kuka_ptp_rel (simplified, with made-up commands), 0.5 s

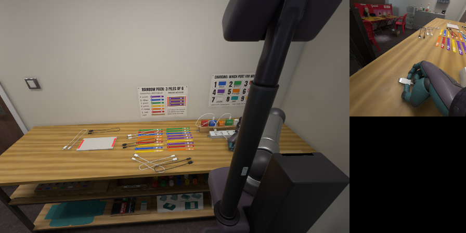R joints 35 83 35 54 -15 91 -103, 489 -116 -4, -48 -12 -87, -24 97 0, 4, tips 18 32 106, 19 60 108, 6 43 72, -10 40 64, -21 39 58. Torso joints 720. Base. Camera -368 342 823, 85 -2 -52, -2 -100 0

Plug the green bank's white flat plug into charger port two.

PTP_REL {A1 4.96, A2 -7.77, A3 3.67, A4 9.74, A5 1.26, A6 -7.92, A7 -2.65}
GRIP(0.0)
SET_thumb({thumb_x -0.8, thumb_y -6.3, thumb_z 4.1})
SET_index({index_x -0.9, index_y 4.8, index_z 4.0})
SET_middle({middle_x 1.1, middle_y 0.1, middle_z -5.6})
SET_ring({ring_x 0.2, ring_y -0.2, ring_z -5.2})
SET_little({little_x 0.5, little_y 0.1, little_z -4.2})
